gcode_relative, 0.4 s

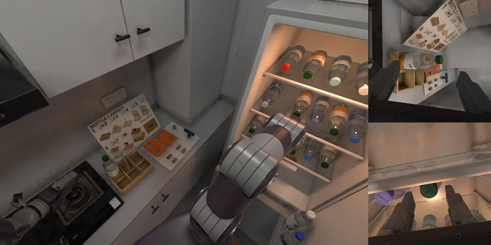R 152 -823 1216, 24 -97 -9, 97 24 0, 52. L 539 168 1079, 61 -67 -43, -6 -58 82, 94. Base. Head -36 46. Camera 7 -49 1766, 56 -41 -72, -59 -81 0

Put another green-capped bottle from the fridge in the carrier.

T1 G91 G1 X5.4 Y-39.2 Z-2.2 A0.0 B0.1 C-0.4 S51.6
T2 G91 G1 X-0.1 Y-0.3 Z0.1
